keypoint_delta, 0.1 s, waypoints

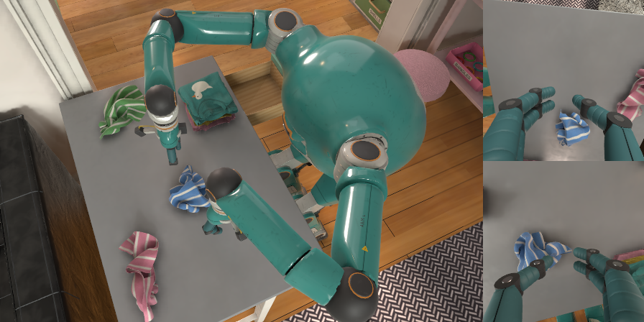R -173 919 548, -1 100 0, -13 0 99, 30, tips 0 -24 146, 12 23 147, -12 23 147. L -21 902 328, 1 100 1, -89 1 -45, 25, tips 0 22 145, 12 -21 146, -12 -20 146. Base. Camera 1740, 2 87 50, 100 -2 0

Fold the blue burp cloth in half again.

R500500499500501496499501505t500500500i500500500m500501500 L475525548490500513508501482t500501500i500499500m500499500 B500500500
